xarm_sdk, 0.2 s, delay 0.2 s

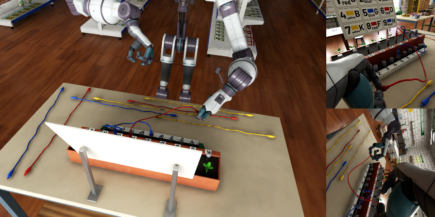R 669 -116 285, 62 -17 -77, 26 96 0, 12, tips 24 35 133, 26 81 135, 9 54 92. L 749 211 101, -13 -43 -90, -95 30 0, 0, tips 24 -45 132, 27 -71 135, 9 -56 78. Base. Camera 1590 176 861, -74 -13 -66, -20 98 4
right.set_servo_cartesian([669.5, -115.7, 284.7, 179.9, 39.9, 164.8])
right.set_gripper_position(87)
right.move_thumb(24.5, 35.2, 133.4)
right.move_index(26.0, 81.5, 135.3)
right.move_middle(8.6, 54.2, 92.4)
left.set_servo_cartesian([749.2, 211.0, 100.7, -179.9, -26.5, -107.5])
left.set_gripper_position(0)
left.move_thumb(23.8, -45.4, 132.0)
left.move_index(27.1, -71.1, 134.9)
left.move_middle(8.9, -56.0, 78.4)
base.move(0.0, 0.0, 0.0)

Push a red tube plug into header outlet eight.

right.set_servo_cartesian([659.1, -71.4, 300.9, 179.9, 39.9, 164.7])
right.set_gripper_position(86)
right.move_thumb(24.4, 35.4, 133.4)
right.move_index(25.8, 81.9, 134.7)
right.move_middle(8.7, 54.7, 91.9)
left.set_servo_cartesian([736.3, 157.3, 140.0, -180.1, -44.1, -107.0])
left.move_thumb(25.3, -56.7, 127.1)
left.move_index(29.1, -59.5, 129.0)
left.move_middle(9.0, -56.0, 78.3)
base.move(-0.1, 0.1, 0.0)
